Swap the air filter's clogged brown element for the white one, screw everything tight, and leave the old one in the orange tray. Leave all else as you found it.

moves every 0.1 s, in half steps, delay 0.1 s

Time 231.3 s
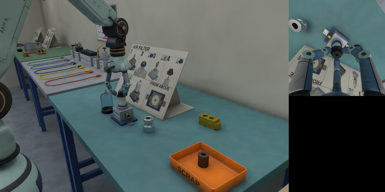C520 R474576474499600500429499570034t500475647i522513646m478512646e427463421

R500500500500394500500
R500500500500392500500
R500500500500392500500
R500500500500394500500
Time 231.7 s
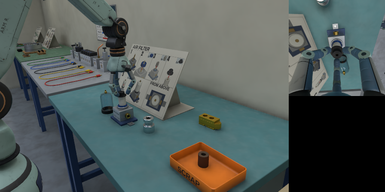C520 R474576474499600500400499495034t500475647i522513646m478512646e427463421

R500500500500402500500
R500500500502438499500
hold
R500500500500498500500
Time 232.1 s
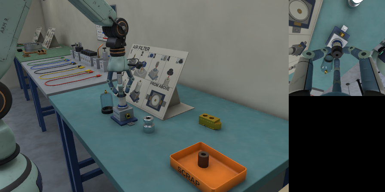C520 R474576474499600500419499442034t500475647i522513646m478512646e427463421

hold
Rt500506500i496498500m504498500
R500500500500502500500
R500500500500508500500i496498500
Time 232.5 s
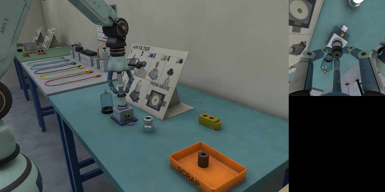C520 R474576474499600500419499442031t500477647i521512647m480512646e427463421

R500500500500518500500t500506500i496497500m504498500
R500500500500530500500t500506500i496497500m504498500
R500500500500562500500t500501500i498499500m504498500
R500500500500592500500t500504498i496498498m503498499
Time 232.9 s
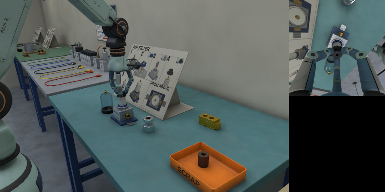C520 R475576474499600500409499459023t500482648i518510647m483511647e427463421

R499500498500604500500t500509495i488495494m509493495
R500500500498606501500t500516492i482491490m515489490
R500500500498606501500t500517492i480490489m518488489
R500498500500608500500
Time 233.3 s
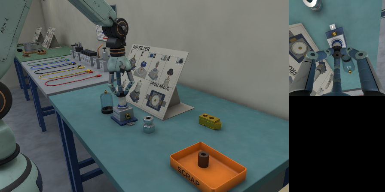C520 R475576474499600500406500535020t500483647i517509646m485509646e427463421

R498498501500608500500m517489490
R498498501500608500500
R498498501500606500500
R498498501501606502500
